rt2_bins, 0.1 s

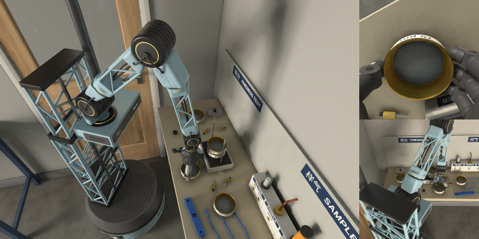R 539 -17 37, 0 0 -100, -2 100 0, 99, tips 0 -63 176, 30 52 178, 0 59 178, -30 52 178. Base. Camera 689 -664 1093, -21 67 -71, 96 28 -2

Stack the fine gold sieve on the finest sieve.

0 128 128 136 128 128 128 115 128 130 128 128 126 128 128 126 128 128 125 128 128 128 128
